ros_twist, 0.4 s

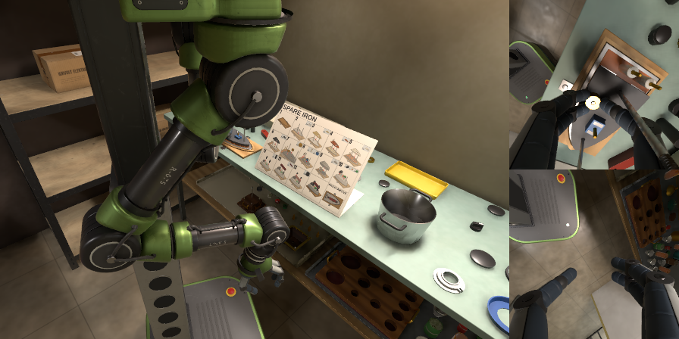R 161 -217 2, 31 1 -95, 95 4 31, 49, tips 0 -34 146, 12 32 147, -12 32 147. L 248 563 55, 0 0 -100, 63 78 0, 13, tips 0 16 144, 12 -14 146, -12 -13 146. Base. Camera -56 -688 775, 27 76 -59, 95 -30 4

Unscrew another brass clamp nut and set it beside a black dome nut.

right_twist: {linear: {x: 0.000, y: 0.000, z: 0.000}, angular: {x: 0.00, y: 0.00, z: 0.00}}
right_gripper: {position: 0.050}
right_thumb: {thumb_x: 0.000, thumb_y: 0.000, thumb_z: 0.000}
right_index: {index_x: 0.000, index_y: 0.000, index_z: 0.000}
right_middle: {middle_x: 0.000, middle_y: 0.000, middle_z: 0.000}
left_twist: {linear: {x: 0.000, y: 0.000, z: 0.000}, angular: {x: 0.00, y: 0.00, z: 0.00}}
left_gripper: {position: 0.000}
left_thumb: {thumb_x: 0.000, thumb_y: -0.011, thumb_z: -0.006}
left_index: {index_x: 0.000, index_y: 0.009, index_z: -0.004}
left_middle: {middle_x: 0.000, middle_y: 0.009, middle_z: -0.005}
cmd_vel: {linear: {x: 0.000, y: 0.000}, angular: {z: 0.000}}
